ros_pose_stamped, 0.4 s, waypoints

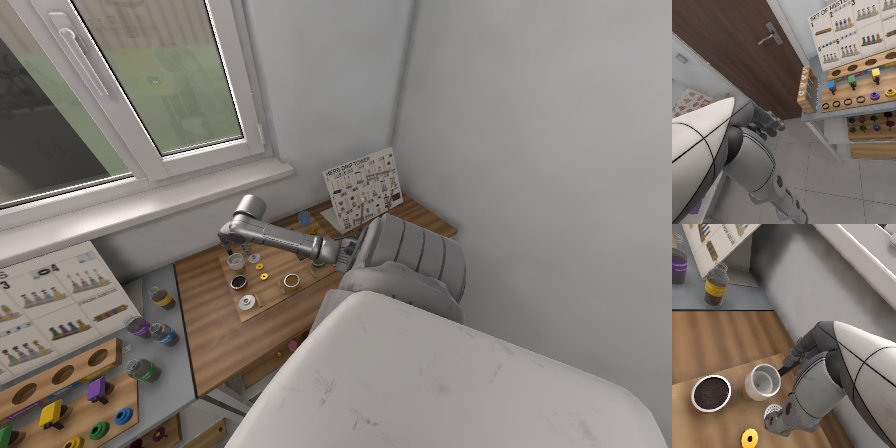R 627 -408 133, -1 1 -100, 100 9 -1, 45, tips 12 9 134, 17 93 136, 7 47 80, -11 44 71. L 452 511 372, 0 0 -100, -100 0 0, 104, tips 9 10 133, 25 -112 135, 6 -113 135, -11 -113 131. Base. Head -66 44. Camera 87 -74 774, 29 -66 -70, -91 -40 0
right_pose: {position: {x: 0.6270, y: -0.4077, z: 0.1334}, orientation: {x: -0.675, y: -0.738, z: 0.000, w: 0.007}}
right_gripper: {position: 0.0447}
right_thumb: {thumb_x: 0.0117, thumb_y: 0.0088, thumb_z: 0.1343}
right_index: {index_x: 0.0167, index_y: 0.0927, index_z: 0.1357}
right_middle: {middle_x: 0.0065, middle_y: 0.0468, middle_z: 0.0804}
right_ring: {ring_x: -0.0108, ring_y: 0.0436, ring_z: 0.0713}
left_pose: {position: {x: 0.4518, y: 0.5109, z: 0.3718}, orientation: {x: -0.707, y: 0.707, z: 0.001, w: 0.001}}
left_gripper: {position: 0.1037}
left_thumb: {thumb_x: 0.0088, thumb_y: 0.0100, thumb_z: 0.1331}
left_index: {index_x: 0.0249, index_y: -0.1124, index_z: 0.1349}
left_middle: {middle_x: 0.0065, middle_y: -0.1126, middle_z: 0.1353}
left_ring: {ring_x: -0.0113, ring_y: -0.1133, ring_z: 0.1313}
base: {forward: 0.0000, left: 0.0000, turn_left: 0.000}
head: {pan: -1.155, tilt: 0.769}

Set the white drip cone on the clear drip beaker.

right_pose: {position: {x: 0.6510, y: -0.3951, z: 0.1250}, orientation: {x: -0.660, y: -0.751, z: -0.001, w: 0.000}}
right_gripper: {position: 0.0448}
right_thumb: {thumb_x: 0.0119, thumb_y: 0.0091, thumb_z: 0.1343}
right_index: {index_x: 0.0167, index_y: 0.0928, index_z: 0.1357}
right_middle: {middle_x: 0.0065, middle_y: 0.0463, middle_z: 0.0801}
right_ring: {ring_x: -0.0108, ring_y: 0.0435, ring_z: 0.0714}
left_pose: {position: {x: 0.4513, y: 0.5110, z: 0.3719}, orientation: {x: -0.707, y: 0.708, z: 0.000, w: 0.001}}
base: {forward: 0.0001, left: 0.0002, turn_left: 0.000}
